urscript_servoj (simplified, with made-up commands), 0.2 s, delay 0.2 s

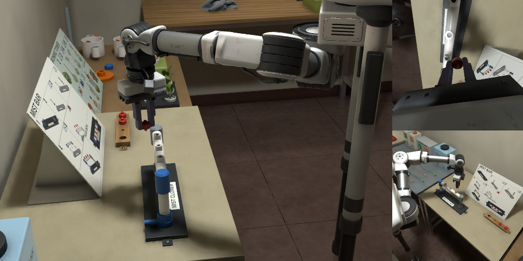R joints -85 113 87 108 67 86 -158, 649 215 205, 0 -1 -100, 71 71 -1, 24. Torso joints 641. Base. Camera 206 1382 803, 23 -86 -45, -97 -24 -3
servoj([-1.4805, 1.9651, 1.5166, 1.8852, 1.1719, 1.4994, -2.7582])
rq_move(200)
set_torso([0.641])
set_base([0.000, 0.000, 0.0000])

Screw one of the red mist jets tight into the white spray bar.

servoj([-1.6683, 1.9658, 1.5205, 1.8799, 1.1761, 1.5057, -2.7166])
rq_move(207)
set_base([0.000, 0.000, 0.0001])
